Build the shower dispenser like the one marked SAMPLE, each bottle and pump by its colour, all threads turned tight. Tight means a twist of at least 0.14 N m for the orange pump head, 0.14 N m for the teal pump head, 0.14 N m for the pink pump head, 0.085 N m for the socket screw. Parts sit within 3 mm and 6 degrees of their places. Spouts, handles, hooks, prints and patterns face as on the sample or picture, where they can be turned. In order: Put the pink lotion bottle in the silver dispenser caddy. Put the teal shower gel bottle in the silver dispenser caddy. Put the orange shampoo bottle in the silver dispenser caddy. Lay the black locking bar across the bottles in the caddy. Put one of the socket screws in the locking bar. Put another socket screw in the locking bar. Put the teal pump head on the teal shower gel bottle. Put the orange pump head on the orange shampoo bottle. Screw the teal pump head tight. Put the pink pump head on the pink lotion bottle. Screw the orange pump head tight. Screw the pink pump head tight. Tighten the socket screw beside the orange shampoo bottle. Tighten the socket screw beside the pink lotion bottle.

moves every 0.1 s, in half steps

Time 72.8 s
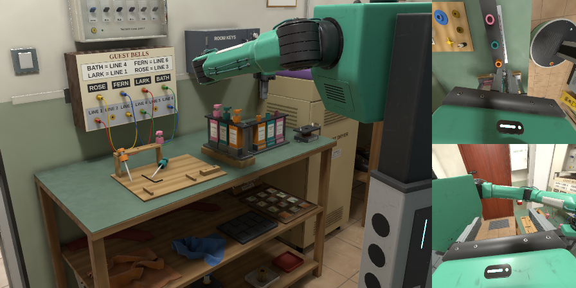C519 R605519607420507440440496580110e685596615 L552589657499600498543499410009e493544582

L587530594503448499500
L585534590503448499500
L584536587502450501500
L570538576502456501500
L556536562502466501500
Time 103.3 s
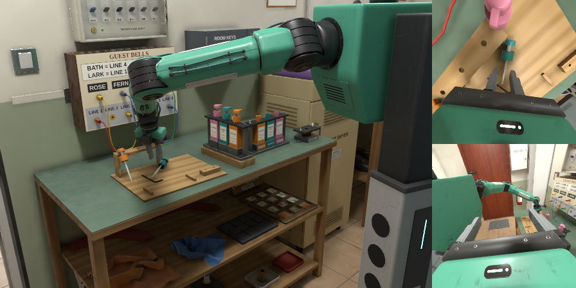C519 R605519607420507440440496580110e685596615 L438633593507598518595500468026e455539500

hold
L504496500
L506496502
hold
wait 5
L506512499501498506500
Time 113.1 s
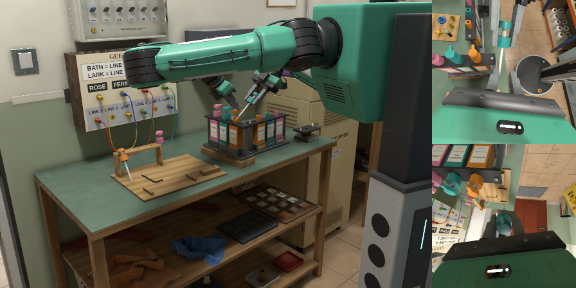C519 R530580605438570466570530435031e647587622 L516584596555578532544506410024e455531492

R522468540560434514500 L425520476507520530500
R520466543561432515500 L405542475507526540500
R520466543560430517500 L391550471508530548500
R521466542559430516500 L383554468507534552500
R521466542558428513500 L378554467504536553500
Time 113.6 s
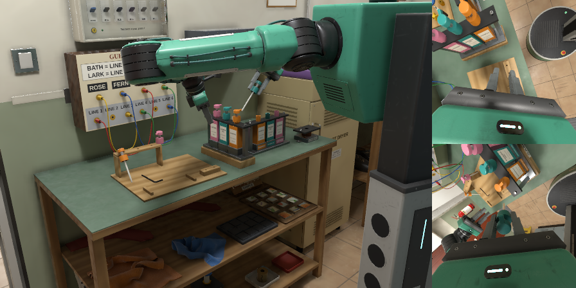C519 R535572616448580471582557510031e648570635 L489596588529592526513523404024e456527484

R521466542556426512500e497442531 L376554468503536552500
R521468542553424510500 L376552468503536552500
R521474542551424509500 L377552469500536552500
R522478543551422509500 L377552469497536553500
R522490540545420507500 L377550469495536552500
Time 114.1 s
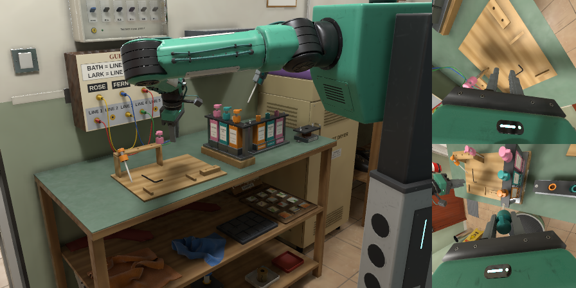C519 R540566628458588479543540581031e649555642 L455610580493597522470519406024e457526480

R522500543542416505500 L377550469494538551500
R521508542540416504500 L381548471490536548500
R521510542540416504500 L384546473490534548500
R522512540538414503500 L398544478489530543500
R522512540534412503500 L416540482492524535500e494512520
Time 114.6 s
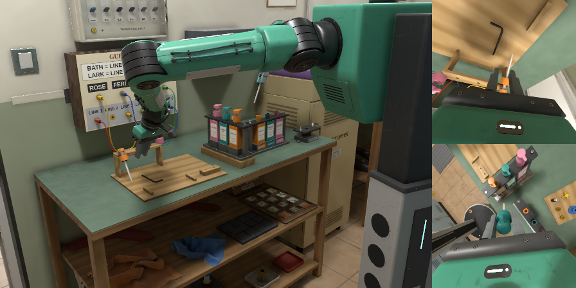C519 R544569639470594483470507595031e650546645 L426623573461590520440492420024e457528480

R524512541531412501500 L444536495496514521500
R522510543529412499500 L469530504499506509500
R522510543527410498500 L491520504
R522510540525410497500 L499504502501500503500
R522510540524410496500
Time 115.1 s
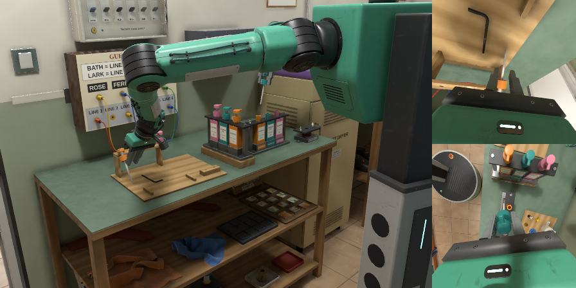C519 R549573650484598488411491544031e650539647 L419629573456587521437487423024e456530483

R524510541521408497500
R522510543519408496500
R522512543518408495500
R519510541516412494500
R519510538514418493500e489490498
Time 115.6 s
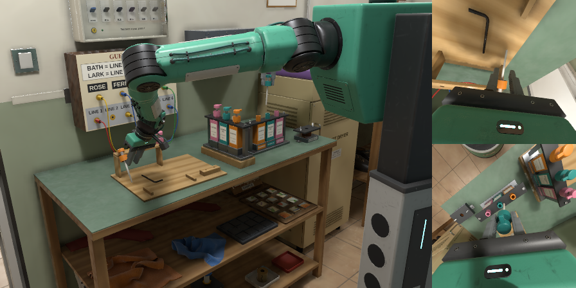C519 R554576662496600495407495464031e648533648 L419629574456587521437487423024e456530483

R517510530512432493500
R513514520508450495500
R509524513504470498500
R506532506503486499500
R503522499
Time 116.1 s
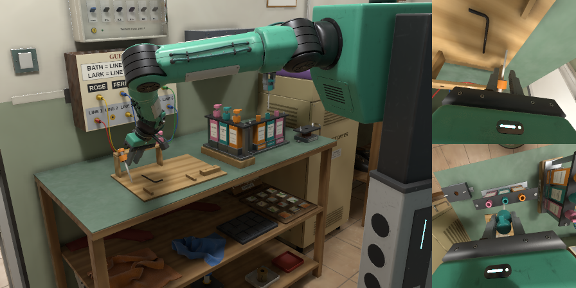C519 R556582666500600500424500435031e648534647 L419629574456587521437487423024e456530483

hold
hold
R504498498
hold
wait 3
R499508494 L494512501500502500500
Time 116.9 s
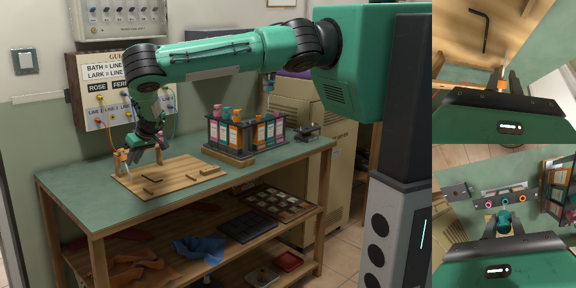C519 R556583666500600500423500436031e648534647 L419629574456587521437487423024e456530483

R496518491 L488526504500506500500
R498534492 L484536506
R502544497 L482534505501504498500
R503552499 L484530506
R504554500 L490524505500500500500
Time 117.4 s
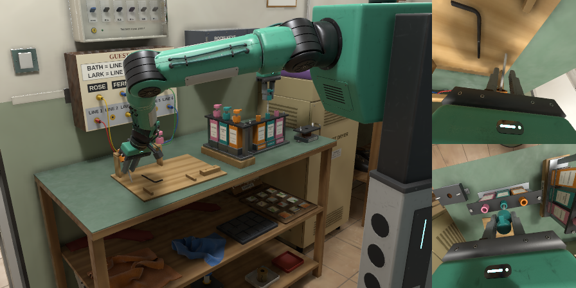C519 R555594665500600500424500435031e647539646 L414638575457588523434488426024e456534488

R504556498 L495514504
R504554498 L500504500499500502476
R503544499
R503532499
R503518499
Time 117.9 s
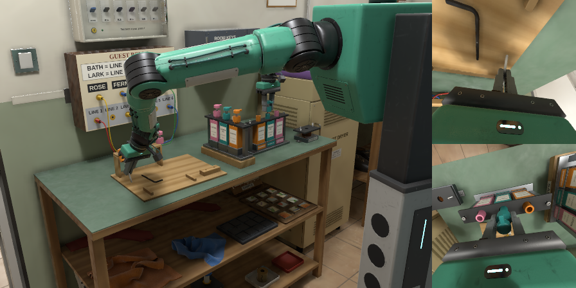C519 R555606665500600500424500435031e647545645 L414639576457587522435487426005e456536490

hold
hold
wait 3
R504498498501500498500
L503496499
R503498499500500500500
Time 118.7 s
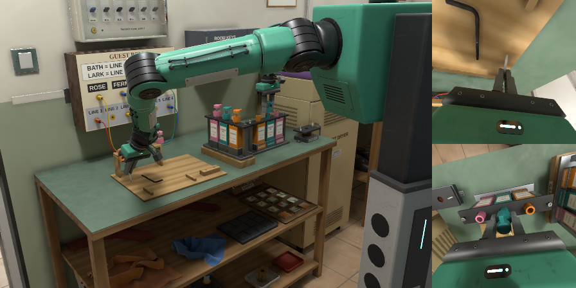C519 R555606665501600500424501435031e647545645 L414639576457587522435487426005e456536490

hold
hold
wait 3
R502504497
R502510497
R502512497
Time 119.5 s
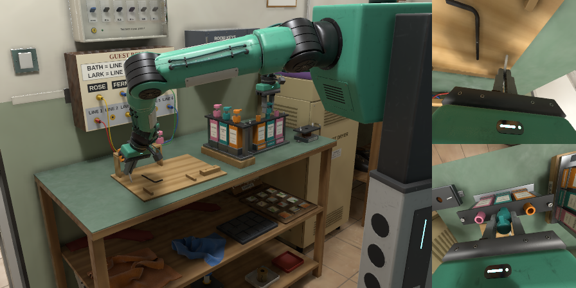C519 R555608665500600500424500436031e647546645 L414639576457587522435487426005e456536490

R501512498
R501512498
R503510499
hold
R504500498
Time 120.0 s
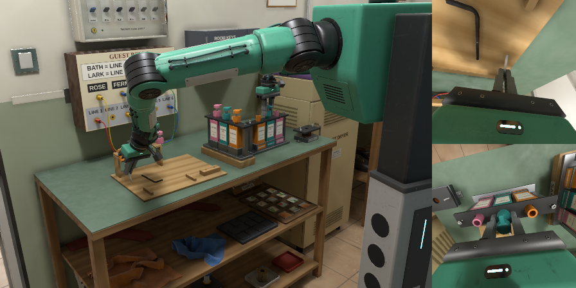C519 R555610665500600500424500436031e646547644 L414639576457587522435487426005e456536490

hold
hold
R504500498500528500500 L508492491
R504500498500560500500 L512486484
R502500497500590500500e494520491 L516476479
R502500497500608500500 L519464481
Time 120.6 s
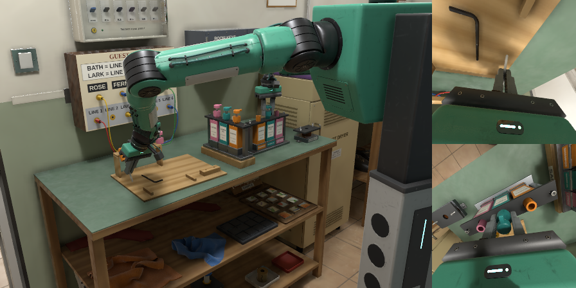C519 R555610665500600500405500468031e647549644 L415637573457587522435487425005e456534487

R504500498500618500500 L520442480501500498500
R504500498500620500500 L525428480502496497500
R504500498500620500500 L530438486507484493500
R504500498500618500500e490524489 L539458499511470486500
R504500498498618499500 L548474510518454479500
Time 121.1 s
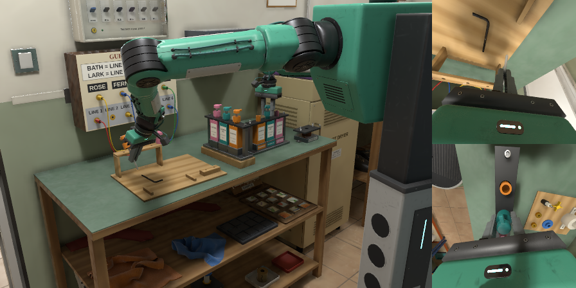C519 R555610665500600501426499567031e646554642 L422623570459589522443494418005e457526478

R502500497498618499500 L557480515522444473500
R502500497498620499500 L561484515523438472500
R503502495500618500500 L563484517523436472500
R505502496500618500500e490528486 L565484518522434469500
R504502498498620499500 L566482519522434469500
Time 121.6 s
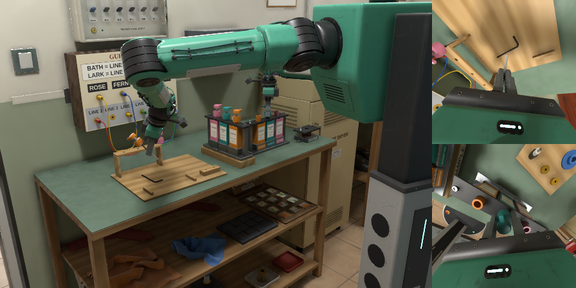C519 R555610665500600501523499597031e646560640 L437619574470593521497521402005e457526479

R502502497497620501500 L566482519519434470500
R502502497500618500500 L565484518518434471500
R502502497500618500500e486528481 L564482519517432470500
R502502497498620499500 L564482519515432469500
R502502497498618499500 L563482517512432470500
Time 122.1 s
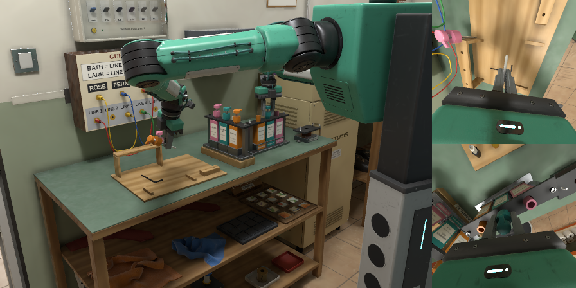C519 R555610665500600501597500526031e644566636 L454615580483596522559528424005e457527481

R502502497500618500500 L565482518510432469500
R502504497500618500500 L565482518509432468500
R504504498500620500500e487514487 L565482518508430469500
R504504498498620499500e492504495 L564480519505430470500
R504504498498614499500e494500498 L564482519502432471500
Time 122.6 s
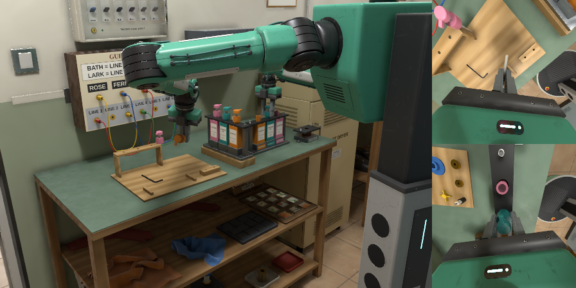C519 R555610665499600501568501427031e642571633 L470611584496597523597510477005e456529484

R504504498498598499500 L565482518501430469500
R504504498498576499500 L565482518501430469500
R504504498498546499500 L565482518497430467500e496508526
L565482518494432468500
L564480519493432470500
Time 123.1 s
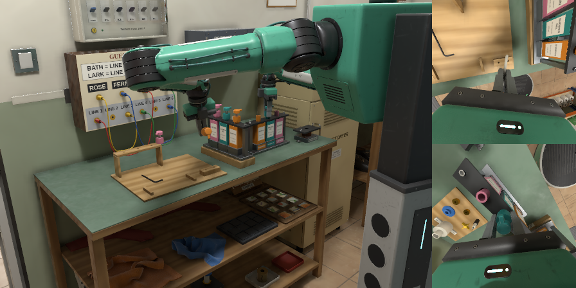C519 R555610665499600501518501402031e641572631 L486607590509597523591483539005e455532490

L565482518491432470500
L565480518489432469500
L565480518487432468500
L563482517486432470500
L565482518484432469500
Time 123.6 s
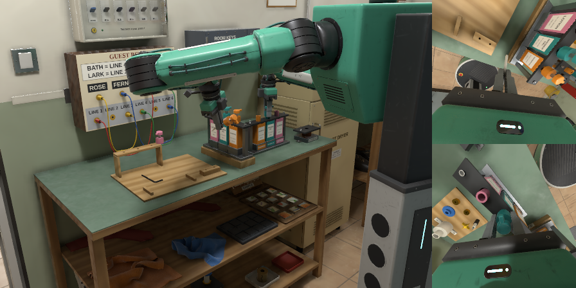C519 R555610665499600501518501402031e641572631 L502603594521595523544470585005e455536497

L564480519484432469500
L564480519483434470500
L560480517483436470500
L557482515482442472500e501510529
L546486513485452476500
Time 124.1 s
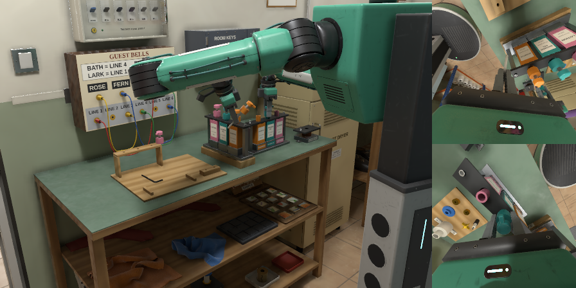C519 R555610665499600501518501402031e641572631 L518598599532591525482480596005e455540504

L536488511490464482500
L521492504495480490500
L509496501
hold
hold
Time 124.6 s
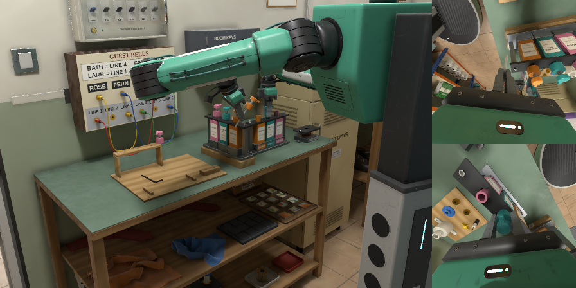C519 R555610665499600501518501402031e641572631 L522597601536590526465487593005e455541507

hold
L503498499500498500500
R505504496498500499527
hold
hold
L502498497
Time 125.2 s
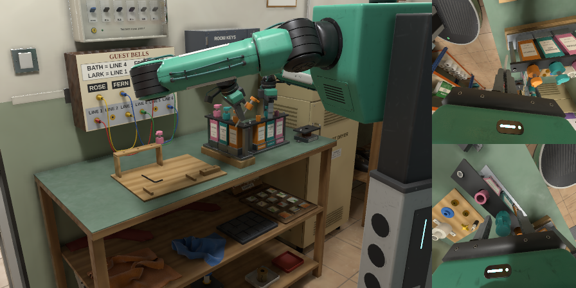C519 R555611665500600500518500402058e641573631 L523597601536590526464488592005e455541507

R501496498500484500500
R503496499500458500500
R503496499500430500500
R503498499500404500500
R503498499499390502500
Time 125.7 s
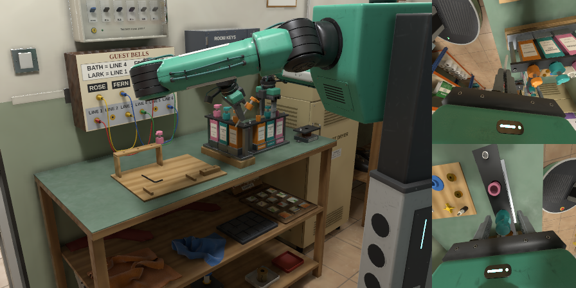C519 R555611665501600500568500427058e642569634 L522597601536590526464488592005e455541506

R503496499499386502500 L503498499
R503496499499386502500
R503496499501384503500
R503498499502386501500
R503498499500386500500
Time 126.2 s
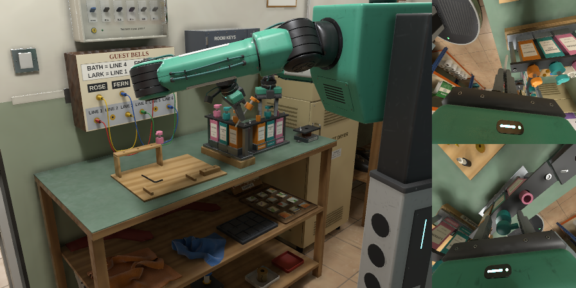C519 R555611665500600501598499522058e645562638 L522597601536590526464488592005e455541506

R501496498500386500500e497480508
R503496499499386502500
R504498498499384502500
R503498499500386500500
R503498499500386500500
